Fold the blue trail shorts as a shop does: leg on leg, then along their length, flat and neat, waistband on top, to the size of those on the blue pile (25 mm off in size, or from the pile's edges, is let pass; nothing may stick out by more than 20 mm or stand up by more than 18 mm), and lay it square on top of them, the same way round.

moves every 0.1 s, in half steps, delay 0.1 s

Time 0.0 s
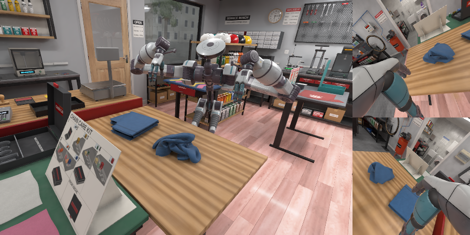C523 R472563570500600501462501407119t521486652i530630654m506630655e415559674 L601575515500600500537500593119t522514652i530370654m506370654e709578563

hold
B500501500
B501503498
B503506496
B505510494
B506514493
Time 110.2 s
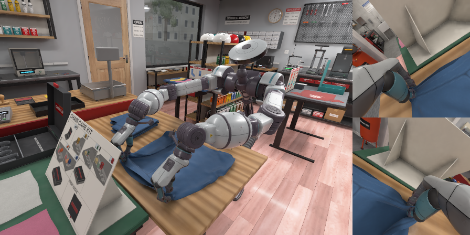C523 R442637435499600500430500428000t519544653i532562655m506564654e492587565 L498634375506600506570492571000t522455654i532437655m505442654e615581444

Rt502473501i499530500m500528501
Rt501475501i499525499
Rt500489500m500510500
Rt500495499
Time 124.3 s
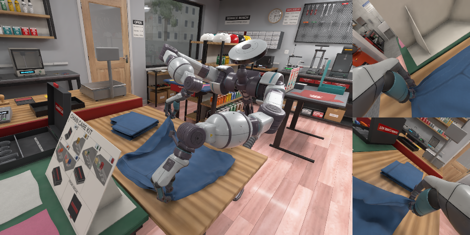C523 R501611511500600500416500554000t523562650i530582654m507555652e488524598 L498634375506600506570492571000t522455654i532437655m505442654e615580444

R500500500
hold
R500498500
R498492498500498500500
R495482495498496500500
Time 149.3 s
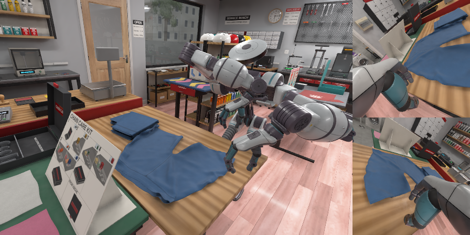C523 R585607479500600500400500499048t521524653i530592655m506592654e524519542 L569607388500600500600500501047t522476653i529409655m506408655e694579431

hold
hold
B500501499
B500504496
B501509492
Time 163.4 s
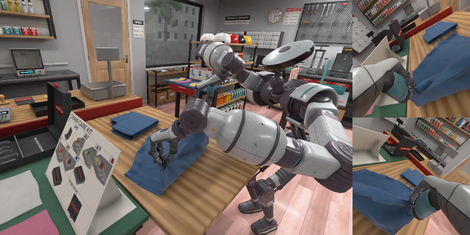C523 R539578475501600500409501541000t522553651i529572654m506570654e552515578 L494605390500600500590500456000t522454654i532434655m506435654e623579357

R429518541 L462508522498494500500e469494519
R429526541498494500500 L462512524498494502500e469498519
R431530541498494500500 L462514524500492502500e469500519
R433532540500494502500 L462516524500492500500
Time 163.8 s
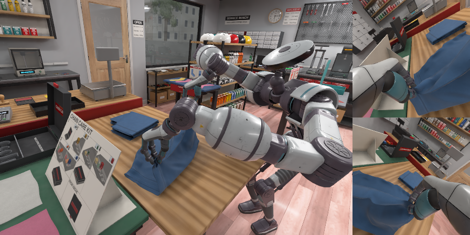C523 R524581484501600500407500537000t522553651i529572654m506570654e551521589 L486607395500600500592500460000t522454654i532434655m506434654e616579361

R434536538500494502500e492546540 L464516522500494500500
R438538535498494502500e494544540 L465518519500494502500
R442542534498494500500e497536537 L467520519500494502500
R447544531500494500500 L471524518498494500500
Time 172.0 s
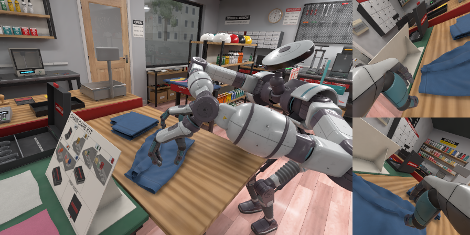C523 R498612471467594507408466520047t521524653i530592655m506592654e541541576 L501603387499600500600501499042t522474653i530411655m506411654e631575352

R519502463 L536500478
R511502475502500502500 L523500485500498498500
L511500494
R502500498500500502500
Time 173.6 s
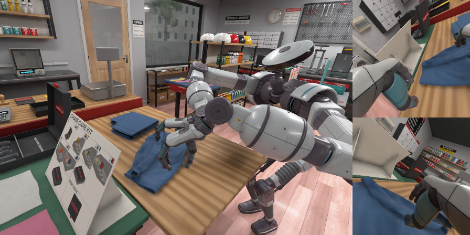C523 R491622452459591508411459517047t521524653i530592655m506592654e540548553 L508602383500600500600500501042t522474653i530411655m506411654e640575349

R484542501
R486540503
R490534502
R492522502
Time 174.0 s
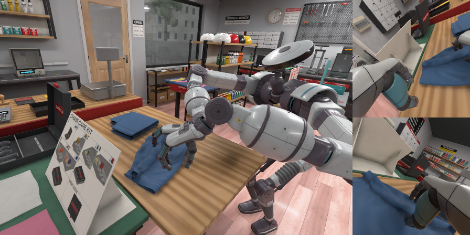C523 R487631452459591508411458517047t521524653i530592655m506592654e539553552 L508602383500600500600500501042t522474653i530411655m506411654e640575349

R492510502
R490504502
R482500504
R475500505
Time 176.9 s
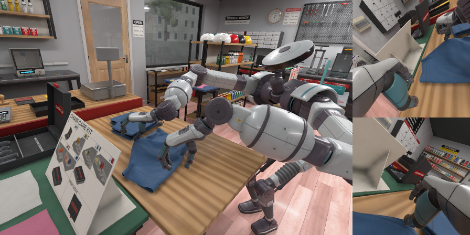C523 R445618460458591507411458517047t521524654i530592655m506592654e539552554 L508602382500600500600500501042t522474653i530411655m506411654e640575349

hold
Rt500500499i500502500m500502500
R498504500500500498500t500495500i500505500m500506500
R498510500499500496500t500493500i500506500m500506500
R496518501498500492500t500494500i500504500
R494524501498500490500t500496500
R494530501499500486500t500499500
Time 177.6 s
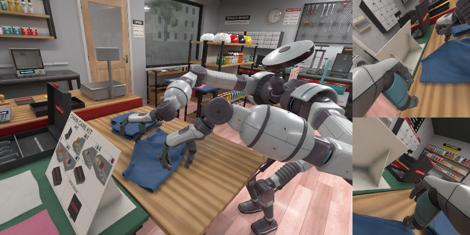C523 R445620460461592507410461517059t521518653i530598655m506598655e539554554 L508602382500600500600500501042t522474653i530411655m506411654e640575349

R494534501498500482500t500501500
R490530502496500480500
R490522502496498480500
R490516502496498480500
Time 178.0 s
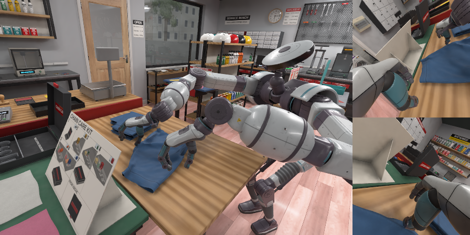C523 R444627460473596505405473518060t521517653i530598655m506598655e538558553 L508603382500600500600500501042t522474653i530411655m506411654e640575349

R490514500496500480500
R490514502496500480500
R490512502496500480500
R490510502496500480500
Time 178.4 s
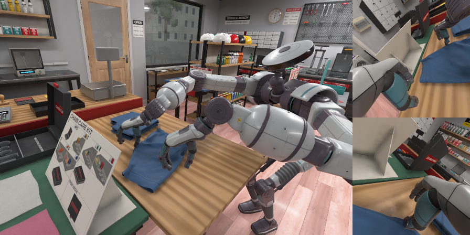C523 R443631460488599503402488517060t521518653i530598655m506598655e538561551 L508602382500600500600500501042t522474653i530411655m506411654e640575349

R488508502496500480500
R485504505496500480500
R480502504496500480500
R466496505496500482500
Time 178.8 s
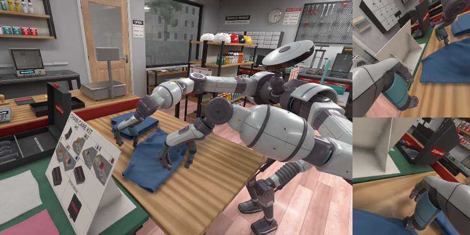C523 R441633461503600500402503518060t521518653i530598655m506598655e539564546 L508602382500600500600500501042t522474653i530411655m506411654e640575349

R454490505497500484500
R462480506498500488500
R478474502499500494500
R490466500
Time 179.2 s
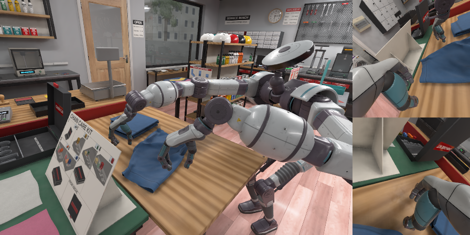C523 R434631462516599497403517517060t521518653i530598655m506598655e542568532 L508603382500600500600500501042t522474653i530411655m506411654e640575349

R496462501
R498468500
R498478500
R498490500
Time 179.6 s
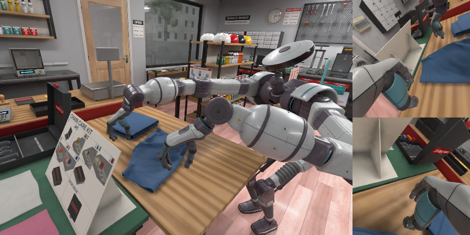C523 R432623462517599497403517517060t521518653i530598655m506598655e543565528 L508602383500600500600500501042t522474653i530411655m506411654e640575349

hold
hold
hold
R505494503
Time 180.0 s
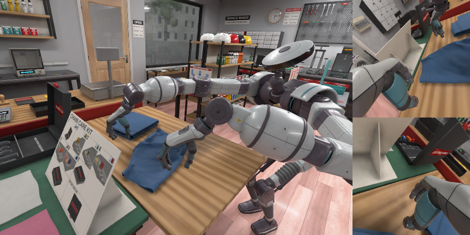C523 R432622462517599497403517517060t521518653i530598655m506598655e543564527 L508603382500600500600500501042t522474653i530411655m506411654e640575349

R509484506500498502500
R515470515501496506500
R522458520502494510500
R532446528500492512500
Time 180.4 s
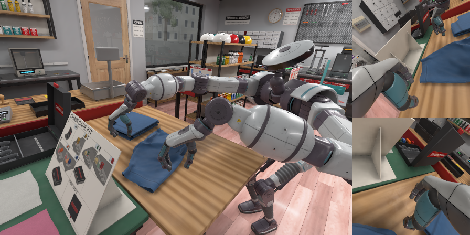C523 R434618464513599498402513516060t521518653i530598655m506598655e541561536 L508603382500600500600500501042t522474653i530411655m506411654e640575349

R539442533501492514500
R549446539501490514500
R556454544500488512500
R559466549501488506500
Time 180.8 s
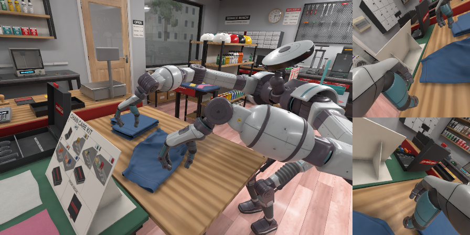C523 R443606472502600500400502509060t521518653i530598655m506598655e539551559 L508602382500600500600500501042t522474653i530411655m506411654e640575349

R561476551500488500500
R564482552500488498500e515476593
R564482554500490498500
R566480554500490498500
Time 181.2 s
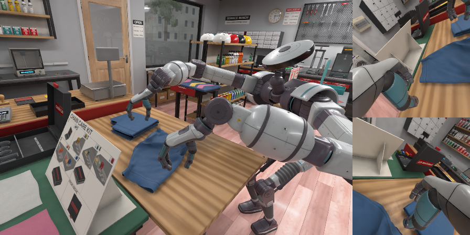C523 R456601483499600500400499500060t521518653i530598655m506598655e541545582 L508602382500600500600500501042t522474653i530411655m506411654e640575349

R570486555501490496500
R570488555501488496500
R573488557500488498500
R577488558500490498500
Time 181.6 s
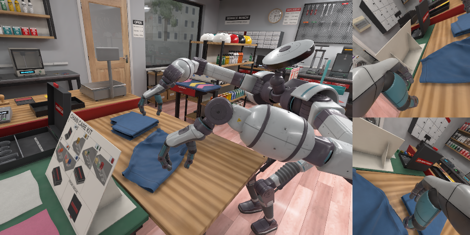C523 R471598494499600500400499492060t521518653i530598655m506598655e546543601 L508603382500600500600500501042t522474653i530411655m506411654e640574349

R580490559502490498500e537494580
R580492561502488498500e541496581
R582492563501488496500e546498583
R586492562499490496500e550500584
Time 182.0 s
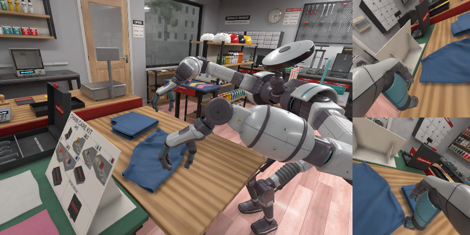C523 R489596507498600500401499484060t521518653i530598655m506598655e554542619 L508603382500600500600500501042t522474653i530411655m506411654e640575349

R586494562500490498500
R581496559502490498500
R572498553502492498500
R560500543502494498500
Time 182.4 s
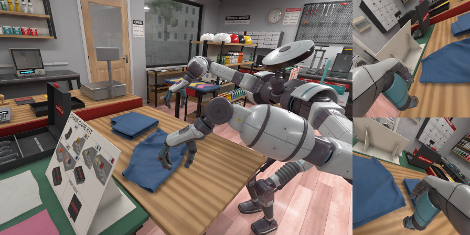C523 R507595520499600500403499477060t521518653i530598655m506598655e565544637 L508602383500600500600500501042t522474653i530411655m506411654e640575349

R548500535501494496500
R533500524
R522500516500498498500e518500519
R510500508e509496506
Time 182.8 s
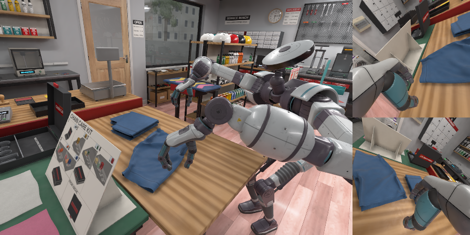C523 R516595527500600500404500474060t521518653i530598655m506598655e572546646 L508602383500600500600500501042t522474653i530411655m506411654e640575349

hold
hold
hold
hold
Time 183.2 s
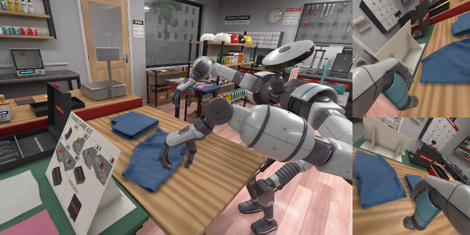C523 R517595528500600500404500473060t521518653i530598655m506598655e574546647 L508603382500600500600500501042t522474653i530411655m506411654e640575349

B500499501
B500497502
R500500500 B500495502
B500493503
B499491505
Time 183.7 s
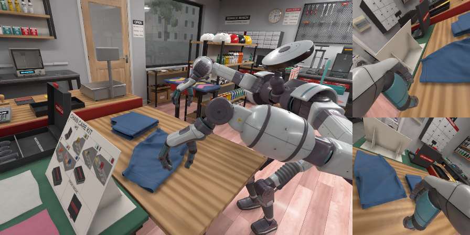C523 R517595528500600500404500473060t521518653i530598655m506598655e573546648 L508603383500600500600500502042t522474653i530411655m506411654e641575349

B499489506
B499487507
B500485508
B500483510
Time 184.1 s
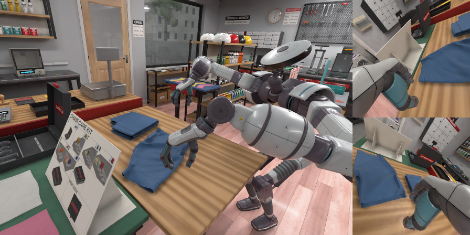C523 R516595529500600500404500471060t521518653i530598655m506598655e570546650 L510602384500600500600500503042t522474653i530411655m506411654e643575353

B499482510
B499480511
B499478512
B499476513
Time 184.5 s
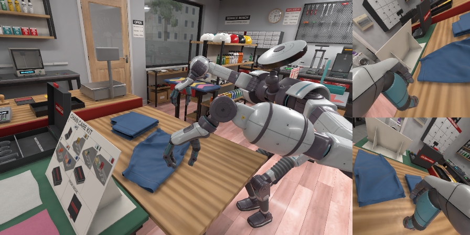C523 R514595532500600500405500469060t521518653i530598655m506598655e565546654 L513603386500600500600500506042t522474653i530411655m506411654e646575359

B499475514
B499473515
B499472516
B499470516
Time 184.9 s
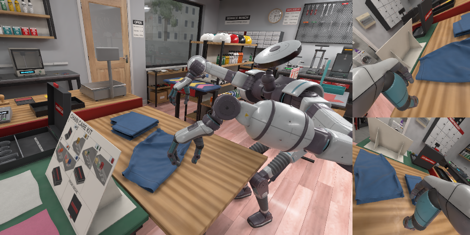C523 R512595535500600500406500465060t521518653i530598655m506598655e557546659 L516603390500600500599500510042t522474653i530411655m506411654e651575368

B499469517
B499467518
B499466519
B499465519
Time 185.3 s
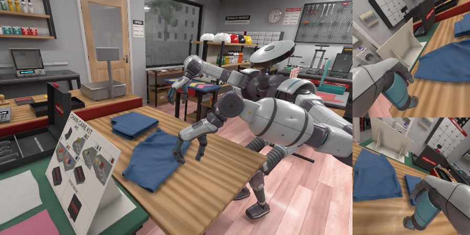C523 R508595539500600500408500460060t521518653i530598655m506598655e547546665 L520602394500600500599500516042t522474653i530411655m506411654e656575379

B499464520
B499463520
B499463521
B498462521
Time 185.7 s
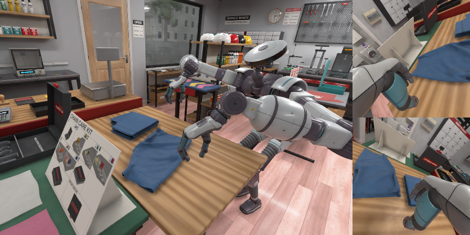C523 R504595543500600500411500454060t521518653i530598655m506598655e536546672 L525602399500600500598500521042t522474653i530411655m506411654e661575393

B498461522
B499460522
B499460522
B499459522
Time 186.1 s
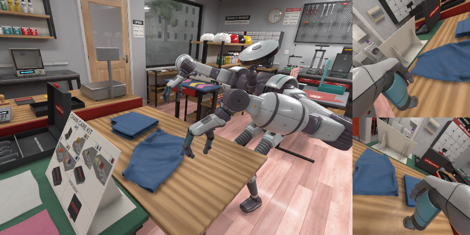C523 R500595547500600500414500449060t521518653i530598655m506598655e523546677 L530602405500600500596500528042t522474653i530411655m506411654e666575407

B499459523
B499459523
B499459523
B499459522
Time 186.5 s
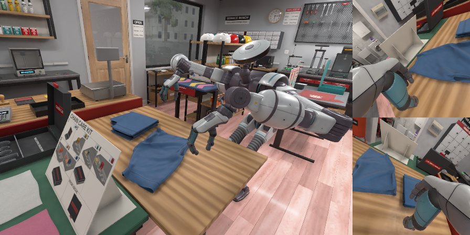C523 R495595551500600500418500443060t521518653i530598655m506598655e508546683 L534602411500600500594500534042t522474653i530411655m506411654e670575423

B498459522
B498459522
B499459523
B499460523
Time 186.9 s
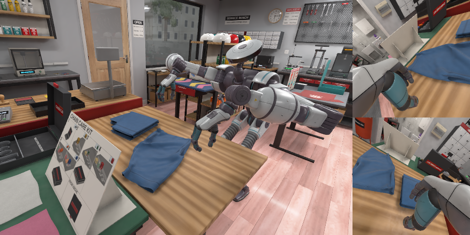C523 R489595555500600500422500438060t521518653i530598655m506598655e494546687 L538603418500600500591500540042t522474653i530411655m506411654e673575439

B499461522
B499461521
B499462521
B499462521
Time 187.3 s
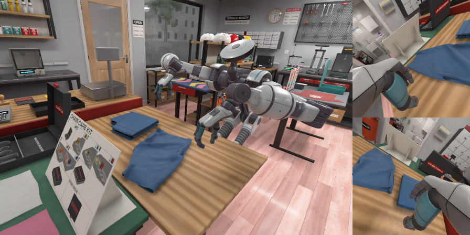C523 R484595558500600500426500433060t521518653i530598655m506598655e480546691 L542603425500600500589500546042t522474653i530411655m506411654e675575455

B499463520
B499464520
B499466519
B499467518
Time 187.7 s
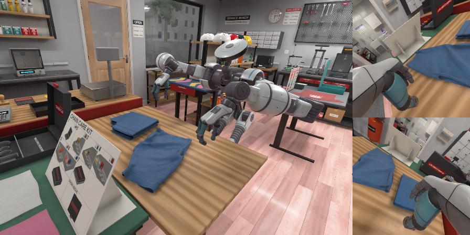C523 R478595561500600500431500428060t521518653i530598655m506598655e466546693 L544602431500600500586500552042t522474653i530411655m506411654e675575469

B498468518
B498469517
B499470516
B499472515
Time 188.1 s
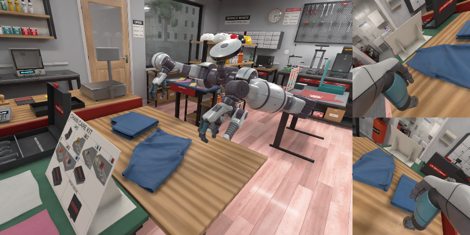C523 R474595563500600500435500424060t521518653i530598655m506598655e455546694 L547602437500600500583500556042t522474653i530411655m506411654e675575482

B499473515
B499475514
B499477513
B499479512
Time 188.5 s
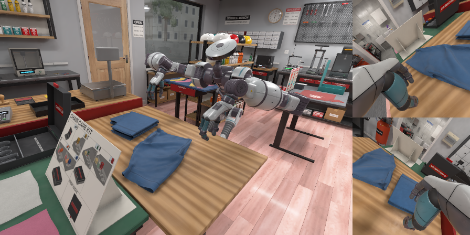C523 R469595565500600500438500422060t521518653i530598655m506598655e445546695 L548603442500600500580500560042t522474653i530411655m506411654e675575493

B500480511
B500482510
B499484509
B499485508
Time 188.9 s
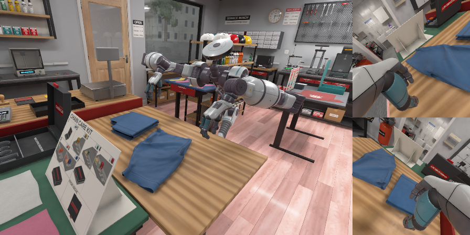C523 R466595566500600500441500420060t521518653i530598655m506598655e437546695 L549602446500600500578500563042t522474653i530411655m506411654e674575501

B499487507
B500490506
B500492504
B500493503
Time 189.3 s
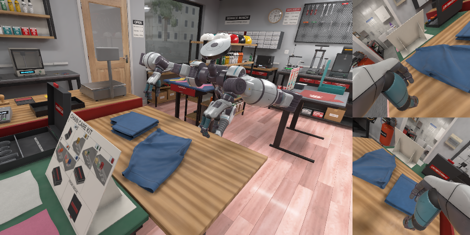C523 R464595566500600500442500418060t521518653i530598655m506598655e432546695 L550602449500600500577500564042t522474653i530411655m506411654e673575506

B500495503
hold
hold
hold
